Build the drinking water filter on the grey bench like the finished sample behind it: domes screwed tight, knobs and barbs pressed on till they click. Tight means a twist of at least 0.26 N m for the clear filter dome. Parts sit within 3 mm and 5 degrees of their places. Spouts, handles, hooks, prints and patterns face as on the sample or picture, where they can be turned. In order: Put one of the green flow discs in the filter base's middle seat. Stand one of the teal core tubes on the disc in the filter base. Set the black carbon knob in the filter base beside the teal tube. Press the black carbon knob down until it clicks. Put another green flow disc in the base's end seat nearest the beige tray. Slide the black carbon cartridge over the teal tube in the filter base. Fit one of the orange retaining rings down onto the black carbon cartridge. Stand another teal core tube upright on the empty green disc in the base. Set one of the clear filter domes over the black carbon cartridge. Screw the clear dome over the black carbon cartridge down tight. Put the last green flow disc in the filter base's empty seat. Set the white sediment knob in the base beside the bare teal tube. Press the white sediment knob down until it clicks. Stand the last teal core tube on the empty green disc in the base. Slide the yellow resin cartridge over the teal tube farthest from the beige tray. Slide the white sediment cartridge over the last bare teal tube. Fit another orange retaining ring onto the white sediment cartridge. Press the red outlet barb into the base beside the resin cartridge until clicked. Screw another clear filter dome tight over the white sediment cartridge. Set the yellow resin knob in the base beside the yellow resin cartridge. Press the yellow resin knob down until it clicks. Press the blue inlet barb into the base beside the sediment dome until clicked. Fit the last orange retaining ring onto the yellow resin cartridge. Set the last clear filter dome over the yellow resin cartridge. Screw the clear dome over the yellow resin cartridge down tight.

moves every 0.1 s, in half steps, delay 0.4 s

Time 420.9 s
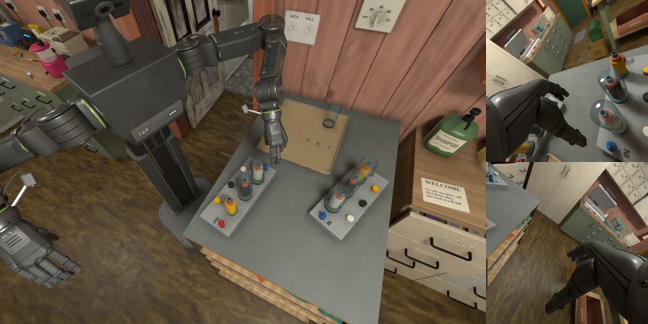C555 R402620279500600500575500434081t513490603i518589604m503590605r489590602l476588586e318605314 L522648368500600500473500596075t512505605i520417606m505417605r492466555l482467550e523596465

L601508604501466498500
L601508604501466498500
L599508603503466499500
L599508603500466500500
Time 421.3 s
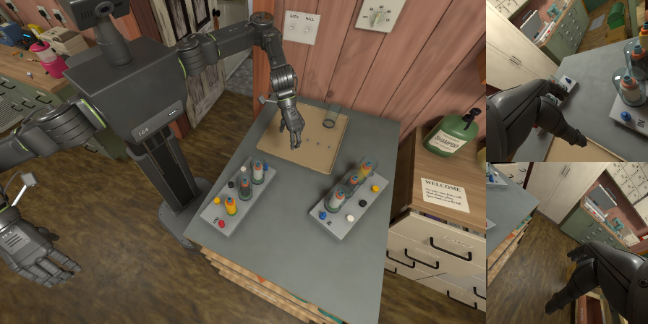C555 R402620280500600500575500434081t513490603i518589604m503590605r489590602l476588586e318605314 L539649384500600499455500589075t512505605i520417606m505417605r492466556l482467550e514599479

L599508603500466500500
L599508603501466498500
L599506603501466498500
L599506603501466498500
